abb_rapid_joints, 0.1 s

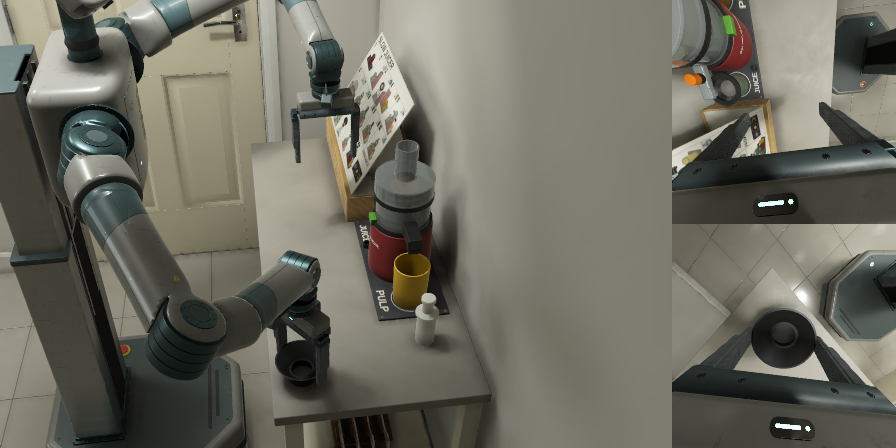R joints 70 70 -100 124 -113 71 21, 430 -380 46, 0 0 -100, -61 79 0, 110. L joints 107 28 -111 111 -80 73 -8, 548 101 244, 0 0 -100, -100 -5 0, 128. Torso joints 741. Base. Camera 354 -1388 1242, 11 77 -63, 99 -14 0
T_ROB_R: MoveAbsJ [70.2,69.7,-99.9,123.5,-112.6,70.7,20.9], vmax, fine, tool0;
T_ROB_R: g_MoveTo 109.7;
T_ROB_L: MoveAbsJ [106.9,27.9,-111.1,111.1,-80.5,72.8,-8.3], vmax, fine, tool0;
T_ROB_L: g_MoveTo 127.8;
Set_torso [740.5];
Set_base [0.0,0.0,0.0];

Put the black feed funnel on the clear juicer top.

T_ROB_R: MoveAbsJ [71.8,70.2,-98.9,124.7,-110.6,72.6,20.6], vmax, fine, tool0;
T_ROB_R: g_MoveTo 99.8;
